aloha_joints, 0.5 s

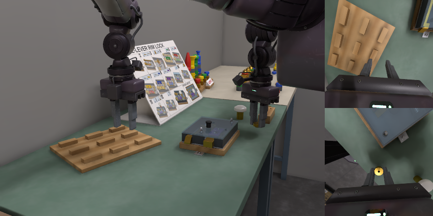R joints 108 28 -126 132 -59 -6 -74, 303 -108 887, 0 0 -100, 99 -15 0, 24. L joints 114 59 -123 109 -74 7 69, 446 297 943, 0 -1 -100, -93 -37 1, 39. Torso joints 746. Base. Camera -214 708 1208, 74 -61 -28, -64 -77 -2
[1.982, 1.031, -2.154, 1.906, -1.286, 0.126, 1.213, 0.35, 1.884, 0.491, -2.202, 2.310, -1.026, -0.103, -1.285, 0.22, 0.746, 0.000, 0.000, 0.000]

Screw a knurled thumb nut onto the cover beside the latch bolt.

[1.983, 1.031, -2.153, 1.906, -1.287, 0.126, 1.213, 0.35, 2.004, 0.285, -2.022, 2.217, -1.068, 0.144, -1.517, 0.00, 0.745, 0.000, 0.000, 0.000]
